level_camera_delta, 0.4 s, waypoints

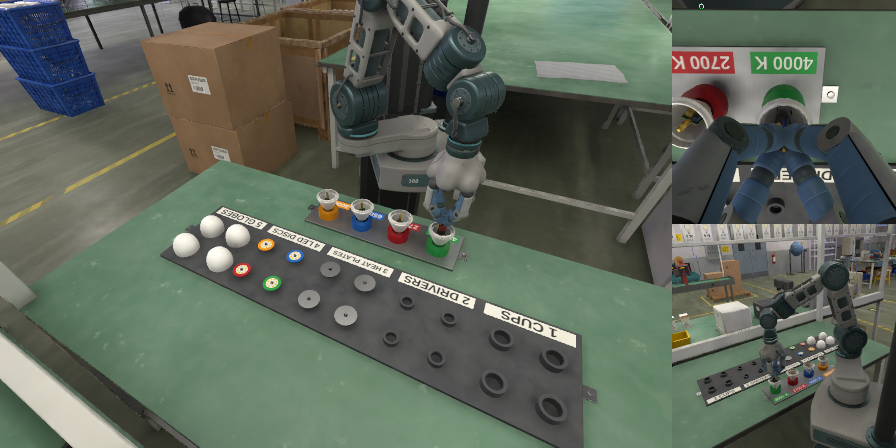R 226 471 557, 0 100 0, 29 0 -96, 0, tips 0 -10 158, 10 0 158, 0 9 159, -10 0 158. Base. Camera 575, -2 66 75, 100 3 0

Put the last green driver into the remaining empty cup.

R500504500500500500499t500508496i487500493m502487492r511500494 B500500500
